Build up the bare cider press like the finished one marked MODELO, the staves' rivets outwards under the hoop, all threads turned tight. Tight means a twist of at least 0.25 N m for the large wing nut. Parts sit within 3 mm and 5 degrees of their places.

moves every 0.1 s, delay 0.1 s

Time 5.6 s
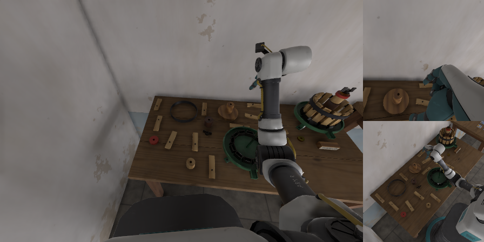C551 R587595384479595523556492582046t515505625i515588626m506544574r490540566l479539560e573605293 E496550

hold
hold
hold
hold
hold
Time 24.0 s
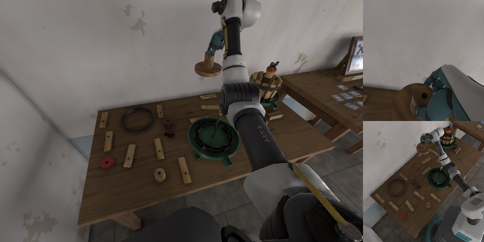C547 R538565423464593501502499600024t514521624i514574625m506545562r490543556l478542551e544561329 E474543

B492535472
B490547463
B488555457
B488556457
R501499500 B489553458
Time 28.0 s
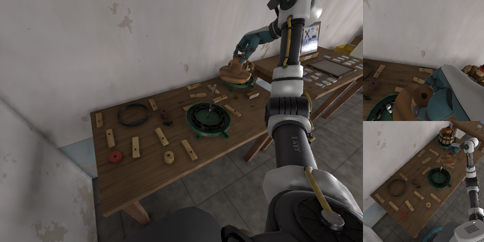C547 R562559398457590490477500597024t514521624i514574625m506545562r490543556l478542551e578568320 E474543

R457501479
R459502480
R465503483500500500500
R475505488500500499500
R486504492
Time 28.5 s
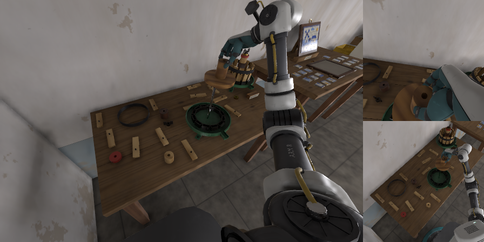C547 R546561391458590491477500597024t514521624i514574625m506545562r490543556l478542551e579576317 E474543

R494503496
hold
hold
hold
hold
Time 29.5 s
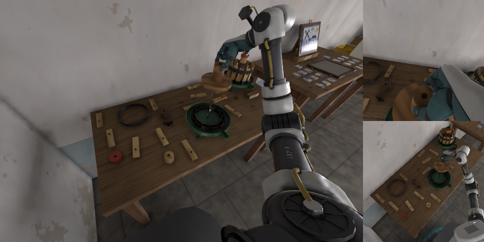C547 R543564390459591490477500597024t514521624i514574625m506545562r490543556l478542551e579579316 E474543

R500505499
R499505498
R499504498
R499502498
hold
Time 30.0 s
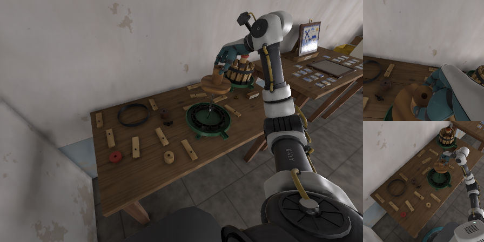C547 R543567390459590490477500597024t514521624i514574625m506545562r490543556l478542551e581580314 E474543

hold
R500497498500500499500
hold
hold
hold
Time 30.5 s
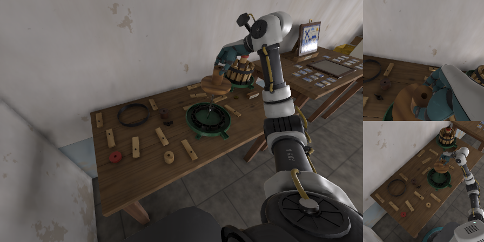C547 R544568390459591490477500597024t514521624i514574625m506545562r490543556l478542551e581580314 E474543

R499502499
R499508499
R499518498
R500525498
R500531498t504523494
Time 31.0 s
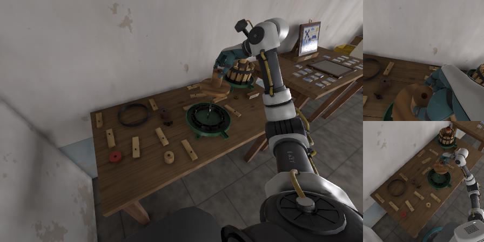C547 R543574390459591490477500597024t514521624i514574625m506545562r490543556l478542551e585583311 E474543

R500533499
R499534498
R499534498
R499534498
R500534499
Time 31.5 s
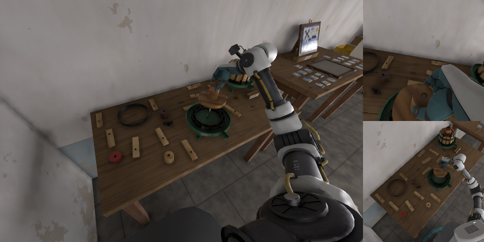C547 R543591390459591490477500597024t515521624i514574625m506545562r490543556l478542551e591587304 E474543

R500535499
R500535499
R499535498
R499533498
R499532498t501523494
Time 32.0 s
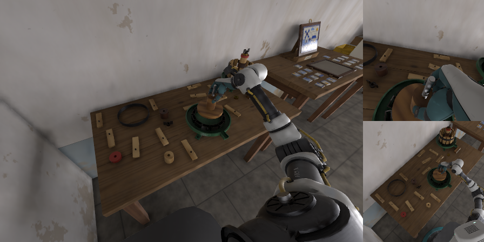C547 R543609390459591490477500597024t515521624i514574625m506545562r490543556l478542551e592593298 E474543

R500530499500500500500
R499525499
R499518499
R499510499
R500505499
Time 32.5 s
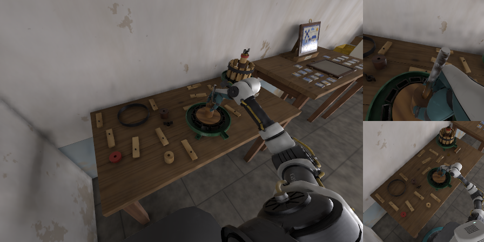C547 R543621390459591490477500597024t514521624i514574625m506545562r490543556l478542551e591598296 E474543

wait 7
Rt501512498i502488498
Rt500499500i500499500
Rt500498500i500502500
Rt500496500i500504500
Rt500490500i500510500m500499503r500499502l500499501
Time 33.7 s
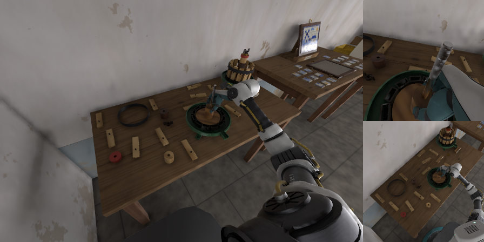C547 R543622390459591490477500597027t514518624i514577625m506545562r490543556l478542551e590598296 E474543

Rt501490500m500499507r500498506l501497503
R500499499t501493500i501505500m500499509r500498506l500498504
Rt501498500i501500500r500498504l500500505
R500495499m500500505r500500504l501500504
R501488499l501499504
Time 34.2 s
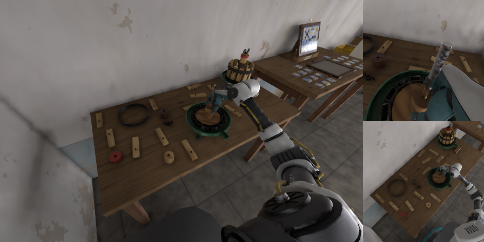C547 R543622391459591490477500597041t515509624i515585625m506543571r490540562l478540555e590598296 E474543

R505479501r500501503l501499503
R510470504501501500500r500500502
R517467511501503499500
R525471519502505498500
R533478528502508496500
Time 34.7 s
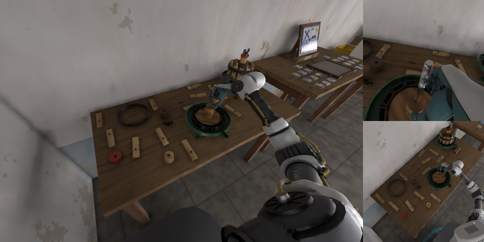C547 R548611394459591492479500598040t515509624i515584626m506543574r490540566l479539559e592592300 E474543

R539484536502511495500
R537487540500512496500
R527491539497512496500
R506493534495509497500
R480495528493506498500
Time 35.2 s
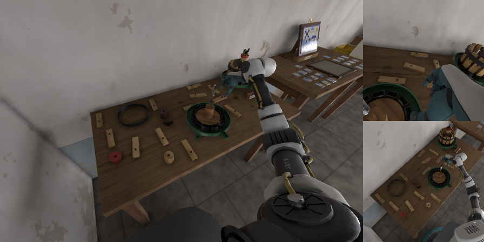C547 R564605411464593497496501600040t515509624i515584626m506543574r490540566l479539559e575588314 E474543

R455495521493501499500
R439495515494498500500
R430497509496497500500
R428499504498497500500
R428503500
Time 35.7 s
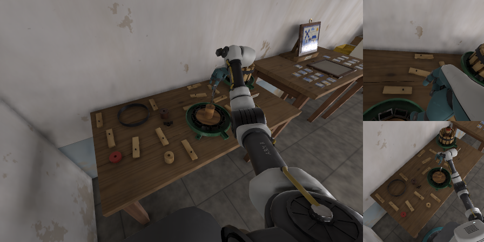C547 R542604420464593488496511599040t515509624i515584626m506543574r490540566l479539559e550581325 E474543

R429506498501499500500
R430511495502499500500
R431517492503500500500
R435523488504501501500
R438530484504503502500
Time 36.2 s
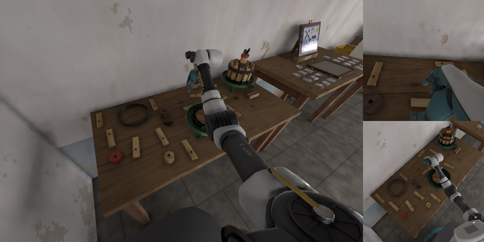C547 R509610419464593490495509599040t515509624i515584626m506543574r490540566l479539559e531588322 E474543

R444535481505504502500
R451539478505505502500
R462535479505505502500
R474527483504504502500
R485516489503502501500
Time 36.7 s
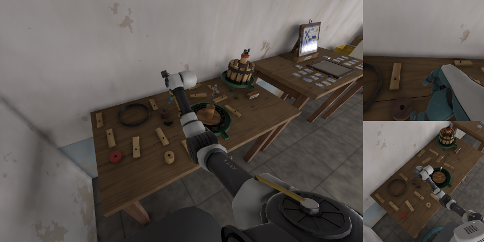C547 R487625412461592498501502600040t515509624i515584626m506543574r490540566l479539559e522602312 E474543

hold
hold
hold
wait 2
R496503498t500494500i500506500
R493509498
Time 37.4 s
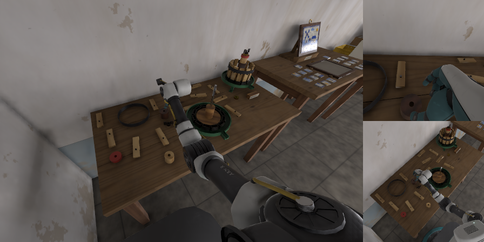C547 R483630409461592501503500600040t515509624i515584626m506543574r490540566l479539559e519606308 E474543

R489519498
R488525498
R489528497
R493527497
R497522499
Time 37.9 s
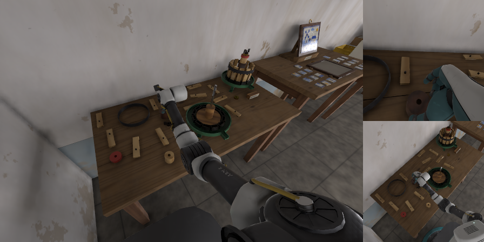C547 R479641409461592501502500600049t515503624i515590626m506543574r490540566l479539559e517607306 E474543

R499518499
R499511499
R500507498
hold
hold
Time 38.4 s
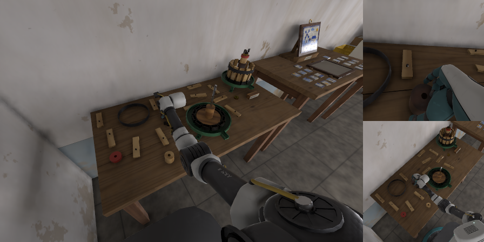C547 R478648409461592501502500600049t515503624i515590626m506543574r490540566l479539559e517607306 E474543

R500498499
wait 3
Rt500505500i500496500
hold
Ri500496500
Rt500504500i500496500
Rt500504500i500496500
Rt500504500i500495500
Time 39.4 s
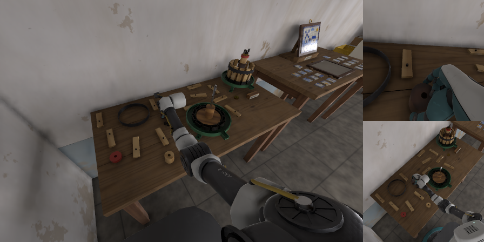C547 R478648409461592501502500600041t515508624i515585626m506543574r490540566l479539559e517607306 E474543

Rt500504500i500495500
Rt500504500i500495500
Ri500495500
Rt499500500i500499500
Rt500505499i500494499m500500499r500500499l500500499
Rt501512499i501489499m500500497r500500497l500500497
Rt501515498i501486498l501500497
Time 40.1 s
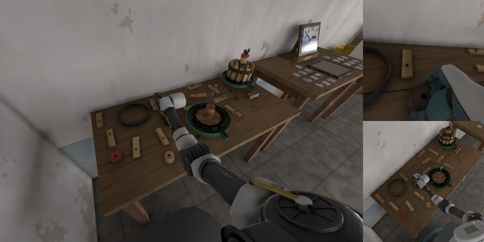C547 R478648409461592501502500600033t515513624i515578625m506543573r490540565l479539559e517607306 E474543

Rm500500497r500500497
Rt501516498i501485498m500500497r500500497l501501498
Rm500500497l500500498
Rm500500497r500500497l500500498
Rm500500497l500500498
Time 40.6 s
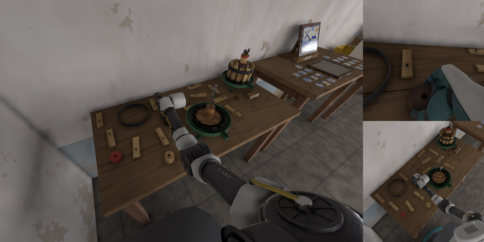C547 R478648409461592501502500600032t515514624i515578625m506544568r490540561l479540555e517607306 E474543

R499496499m500500497r500501497l500501498
R499493499
R501485499500500499500m500501497r500501498l500501498
R505475499499499499500
R512463499498497499500
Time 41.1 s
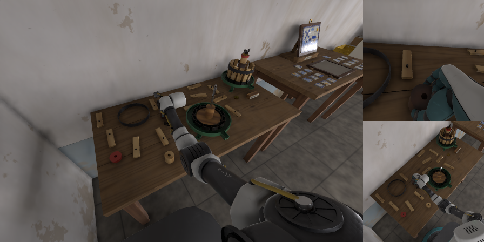C547 R478647409461592501502500600032t515514624i514578625m506544564r490541558l479541552e517607306 E474543

R520453500497495499500m500501499r499501499l500501499
R526447501497493499500
R531442501498493499500
R533440499499494500500r500502499
R534440497500495501500
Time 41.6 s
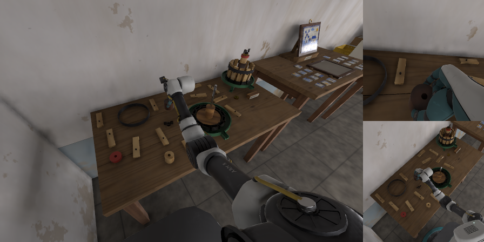C547 R489623409463593494494504600033t515514624i514578625m506545562r490542556l478542551e525602313 E474543

R535440496500496502500
R536440495501496502500
R538442492501497502500
R538444489502497502500
R540446487502498502500
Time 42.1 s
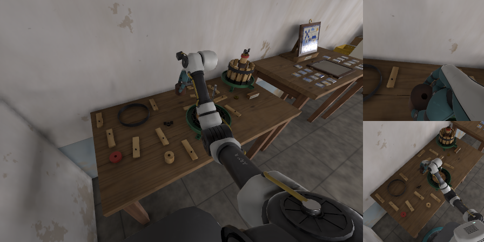C547 R506597407461592493488502599033t515514624i514578625m506545562r490543556l478542551e540595319 E474543

R542447484503498502500
R545451481502498501500
R546457477502497500500
R548465475501496499500
R548478474500495499500
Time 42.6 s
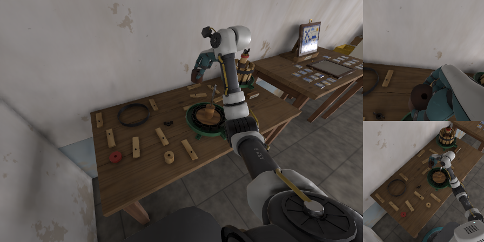C547 R527575399459591495484498599033t515514624i514578625m506545562r490543556l478542551e562587320 E474543

R543491477499495498500
R534501482498496498500
R521507489498497499500
R509508494499498500500t499515498i502484497
R502505498
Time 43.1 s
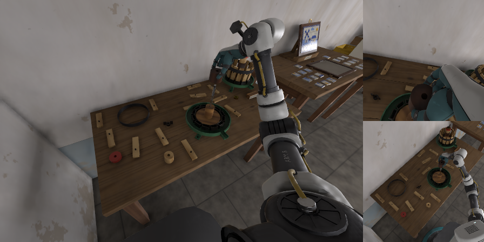C547 R543573391462592492478500598033t515514624i514578625m506545562r490543556l478542551e580583314 E474543

hold
hold
R500498498t502515498i502485498
R500498498
hold
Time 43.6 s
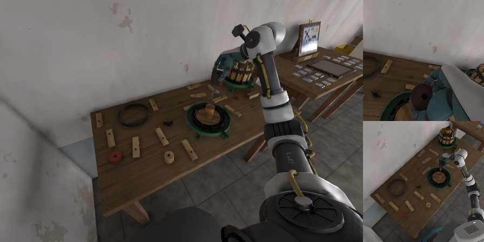C547 R544575391462592491477500597033t514514624i515578625m506545562r490543556l478542551e583583312 E474543

R499500498
R499502498499500499500
R500504498
R500505499
R500506499
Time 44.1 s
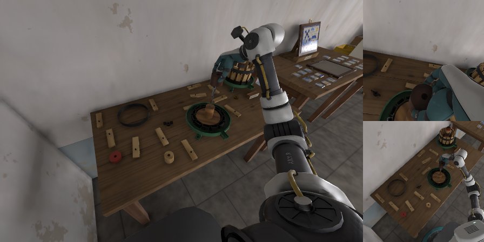C547 R544577391463592490477501597033t514514624i515578625m506545562r490543556l478542551e583584312 E474543

R499506498t503515498
R499505498
R499503498
hold
hold
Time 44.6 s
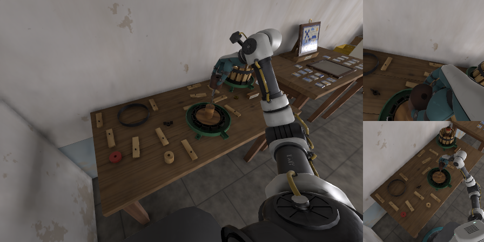C547 R544580391462592490477501597033t515514624i515577625m506545562r490543556l478542551e584585310 E474543

hold
R500503498
R500508498
R500518499
R499524499
R499530499
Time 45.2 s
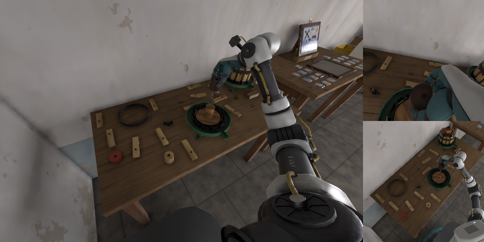C547 R544584391463592490477501597033t515514624i515578626m506545562r490543556l478542551e587587308 E474543

R499532498
R500533499
R500533499500500501500
R499532499
R499529498
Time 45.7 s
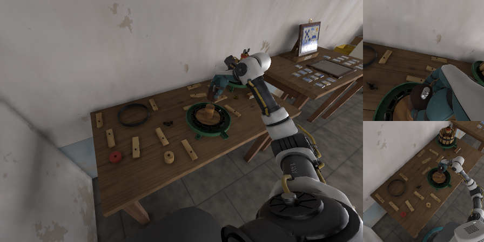C547 R544601391462592490477501597033t516514624i515578626m506545562r490543556l478542551e590592302 E474543

R499523498
R500517499
R500510499
R499505499
hold
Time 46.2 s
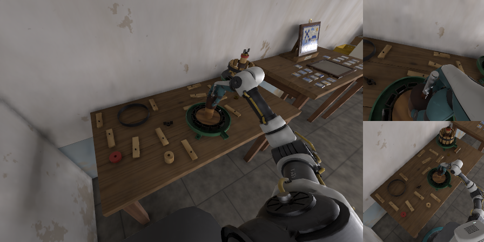C547 R544610391462592490477501597033t516514624i515578626m506545562r490543556l478542551e590595299 E474543

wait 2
Rt500508499i500492499
Rt500499500i500499500
Rt500498500i500502500
Rt500496500i500504500
Rt500491500i500511500m500499503r500499502l500499501
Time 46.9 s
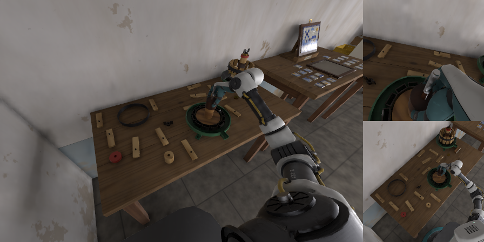C547 R544611391462592490477501597036t515511624i515579626m506545562r490543556l478542551e590595299 E474543

Rt500491500i500510500m500499506r500496504l501497503
Rt500495500r500499505l500499504
Rm500500506r500499503l500499503
R500495499t500501500m500500505r500501505l501500506
R502489499m500499505
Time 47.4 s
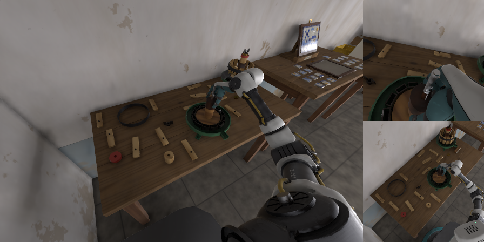C547 R544611391462592490477501597049t515503624i515589626m506544570r490541561l478540555e590595299 E474543

R505480500500501499500
R509471502r500500502l500500501
R516467506501504497500m500500501r500499501
R523470510501509494500r500499501
R531477515503514491500r500499501
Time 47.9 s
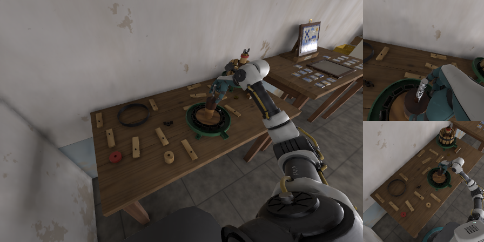C547 R548601393464593492480501598047t515504624i515590626m506543574r490541565l479539559e591590303 E474543

R537483519505519488500
R536488519507519488500
R529491514507516491500
R518494508506510494500
R509496503
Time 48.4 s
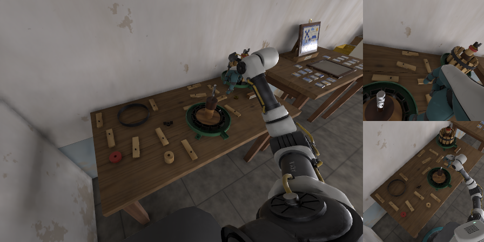C547 R564595401478597507507494600047t515504624i515590626m506543574r490540566l479539559e588590304 E474543

hold
hold
hold
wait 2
B500498501
B499494504
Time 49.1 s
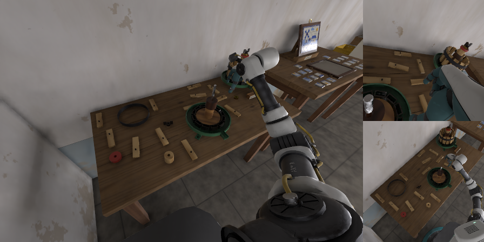C547 R566595402480598509509492599047t515504624i515590626m506543574r490540566l479539559e588590305 E474543

B498488507
B497483509
B497478512
B497474514
B496470517
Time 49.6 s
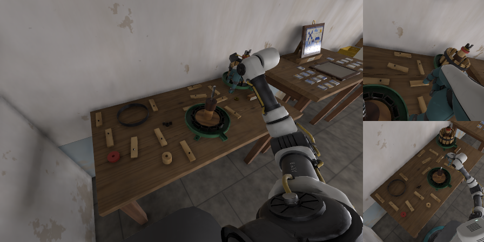C547 R566595402480598509509492599047t515504624i515590626m506543574r490540566l479539559e590590306 E474543

B496467519
B495462521
B495459522
B495457524
B495455526
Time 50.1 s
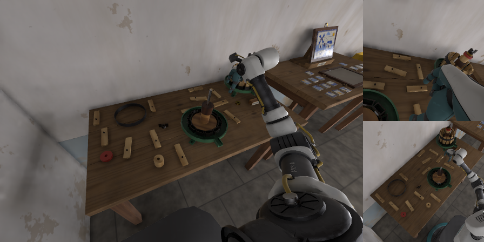C547 R566595402480598509509492599047t515504624i515590626m506543574r490540566l479539559e590590306 E474543

B494452527
B494450528
B494449529
B494449529
B494448529
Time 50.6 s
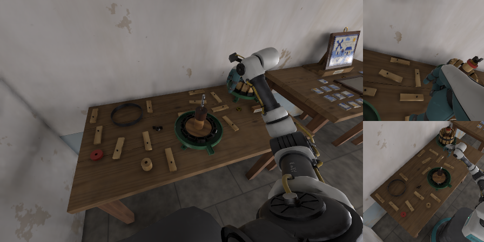C547 R566595402480598509509492599047t515504624i515590626m506543574r490540566l479539559e590590307 E474543

B494449528
B494449528
B494452527
B494453526
B494456525
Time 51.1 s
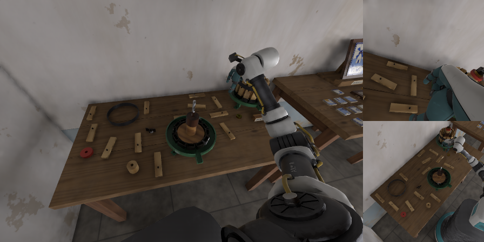C547 R565595402480598509509492599047t515504624i515590626m506543574r490540566l479539559e589590306 E474543

B495458524
B495462522
B496465519
B496469517
B497473515
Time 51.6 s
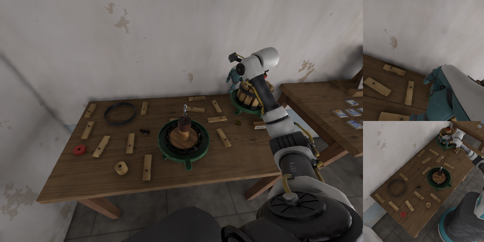C547 R565595402480598509509492599047t515504624i515590626m506543574r490540566l479539559e588590304 E474543

B497477513
B497482510
B498487507
R499498498 B499492505
hold
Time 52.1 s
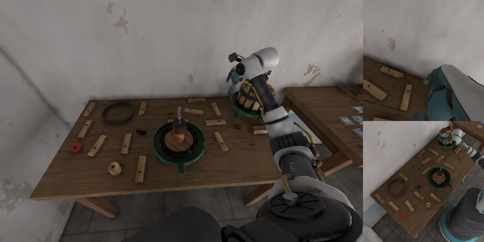C547 R565595402480598509509492599047t515504624i515590626m506543574r490540566l479539559e588590305 E474543

hold
hold
hold
hold
R495505502500500503500t500507500i500493500
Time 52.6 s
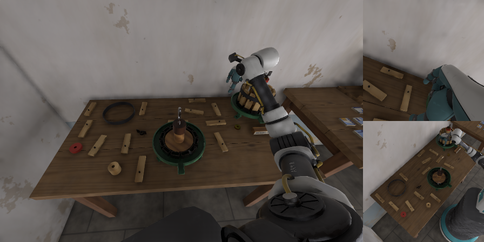C547 R566595402480598509509492599047t515504624i515590626m506543574r490540566l479539559e589590305 E474543

R488512506500501506500t500512500i500489500
R478525513499502511500i500489500
R470535518498503514500t500504500i500497500m500500499
R464544521498504515500t500501500i500498500m500501500
R461547521499505514500t500501500i500496500m500500499
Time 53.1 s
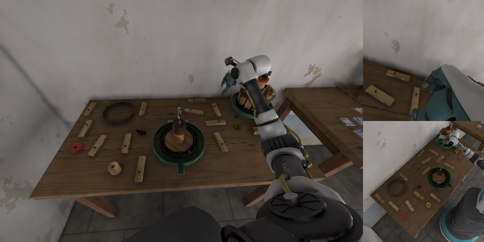C547 R557605408466594508512496599032t515515624i515579626m506543574r490540566l479539559e578597307 E474543

R461548519499506512500t500507499i501489499m500500498r500500498l500500498
R464544516500506510500t500502500i500497500m500499500r499500500l501500500
R472534512500505507500t500499500i500503500m500500501r500500501l500500501
R480524507500504504500i499506500r500500501
R490511503t500499500
